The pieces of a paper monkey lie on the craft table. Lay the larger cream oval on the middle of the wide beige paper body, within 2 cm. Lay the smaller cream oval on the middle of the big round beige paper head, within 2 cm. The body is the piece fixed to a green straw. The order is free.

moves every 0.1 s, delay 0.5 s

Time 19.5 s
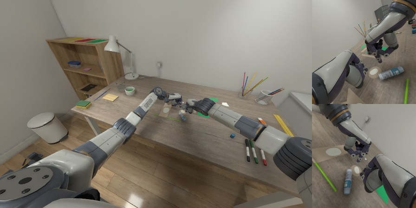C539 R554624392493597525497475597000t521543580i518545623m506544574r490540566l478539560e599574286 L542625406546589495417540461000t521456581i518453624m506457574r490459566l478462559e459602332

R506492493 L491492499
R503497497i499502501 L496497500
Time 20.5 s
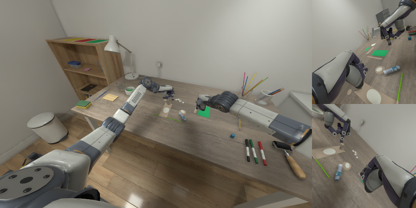C539 R564609381493597524497475597000t521544580i518546624m506544574r490540566l478539560e613565275 L527610405546589495418541461000t521456581i518452625m506457574r490459566l478462559e446601334

Lt497544514i503464496m499448528r498439540l491442538
Lt499526500m500466508r499449516l495442516
Lt500511498i503492498m500483500r500472500l498460495
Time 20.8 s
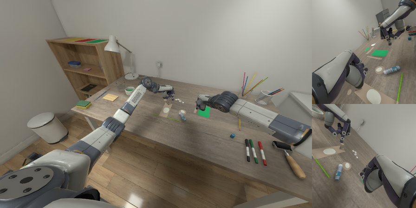C539 R564609381493597524497475597000t521544580i518546624m506544574r490540566l478539560e613565275 L527610405546589495417541461000t521456582i517451625m506457575r490460566l478462559e446601334

Li502494498r500487498l501486494
Ll500493496
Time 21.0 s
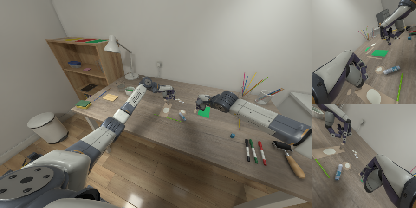C539 R564609381493597524497475597000t521544580i517547624m506544574r490540566l478539560e613565275 L527610405546589495417541461007t519465610i517432629m505453598r490462583l479464569e446601334

Ri500501500
Rt500501508i499509503m500500504 Ll500498499
